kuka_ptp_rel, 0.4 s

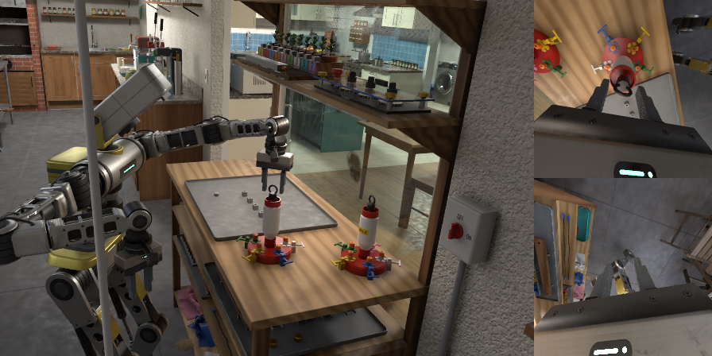R joints 102 93 -98 130 -88 94 -113, 297 -362 102, 0 0 -100, -50 -87 0, 37. L joints 106 5 -87 40 -82 105 -62, 571 80 244, 0 0 -100, -99 14 0, 47. Torso joints 419. Base. Camera 736 -1314 796, -12 93 -35, 99 15 5

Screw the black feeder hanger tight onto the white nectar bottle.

L: PTP_REL {A1 0.36, A2 -0.33, A3 -1.05, A4 -0.76, A5 0.95, A6 -0.05, A7 47.98}
